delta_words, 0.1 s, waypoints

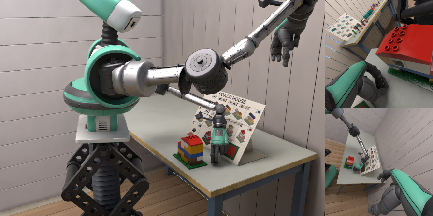R 361 141 946, 0 100 1, 7 -1 100, 77, tips 15 1 124, 24 93 125, 6 92 125, -10 40 66, -22 39 59. L 233 639 1279, 0 100 0, 20 0 98, 25, tips 15 -25 124, 23 -65 125, 6 -65 125, -9 -40 60, -21 -39 54. Base. Camera 1426, 0 30 96, 100 1 0

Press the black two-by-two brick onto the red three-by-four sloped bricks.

R up 1 tipaway 0 open 1t500500500i500501500m500500500r500500500l501500499 L right 2 up 53 away 1 ccw 7 close 15t503469489i498517495m499515493r500499498l500500499 B500500500
